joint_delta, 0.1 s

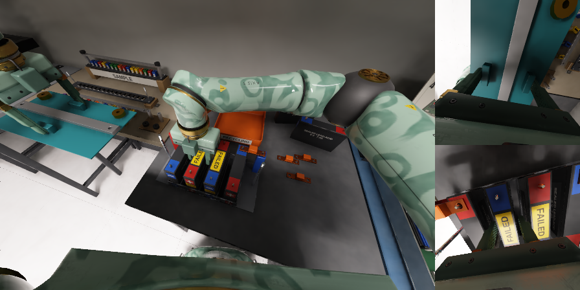R joints 99 1 -91 97 -125 107 76, 392 75 82, -1 0 -100, -24 -97 0, 46. L joints 108 78 -78 109 150 -138 -19, 421 420 208, 0 0 -100, 97 -24 0, 99. Torso joints 277. Base. Head 4 53. Camera 166 6 453, 60 4 -80, 7 -100 0

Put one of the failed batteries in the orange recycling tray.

R501501499503497499503460 L502500500500502498502490 B500500500
